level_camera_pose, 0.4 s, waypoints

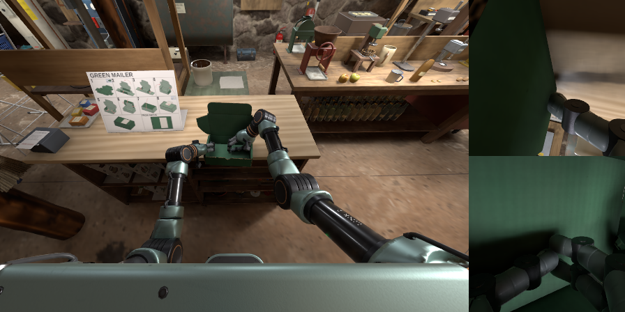R -10 612 498, -56 83 0, -83 -56 -2, 0, tips 0 1 140, 12 10 146, -12 9 146. L -131 598 516, 30 61 73, -95 22 22, 4, tips 0 8 141, 12 -12 145, -12 -14 144. Base. Head 0 53. Camera 1484, 0 80 60, 100 0 0
R498653374444583500417444498000t500500500i500500500m500500500 L467650379530561573405522522004t500500500i500500500m500500500 B500500500 E500500

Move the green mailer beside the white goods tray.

R498638374445583499417445498034t500473506i500512500m500513501 L467650380531560574405521523000t500478486i500522489m500517492
